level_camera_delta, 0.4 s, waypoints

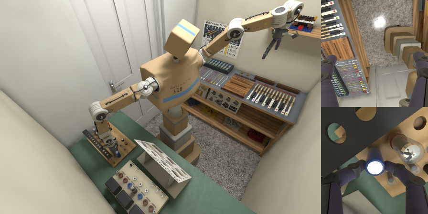R -437 1146 556, 0 100 0, -19 0 98, 25, tips 0 -21 145, 0 21 146. L 638 531 882, 0 100 0, -78 0 -62, 126, tips 0 75 146, 0 -74 147. Base. Camera 1227, -5 74 67, 100 7 0

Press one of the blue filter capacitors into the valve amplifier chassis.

R501475500500500500485t500536479i500449463 L500500500 B500500500
